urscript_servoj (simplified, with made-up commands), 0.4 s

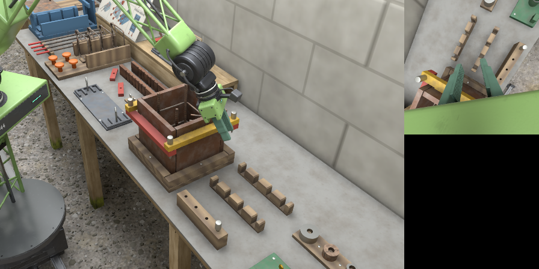R joints 4 37 95 13 22 -20, 994 -50 236, 46 5 -89, 9 -100 -1, 36. Torso joints 623. Base. Camera 1168 -975 950, -21 77 -61, 95 30 5
servoj([0.0746, 0.6491, 1.6565, 0.2265, 0.3760, -0.3534])
rq_move(168)
set_torso([0.623])
set_base([0.000, 0.000, 0.0000])

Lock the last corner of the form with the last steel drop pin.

servoj([0.1977, 0.6768, 1.6022, 0.4019, 0.4374, -0.6857])
rq_move(166)
set_base([0.000, 0.000, 0.0003])
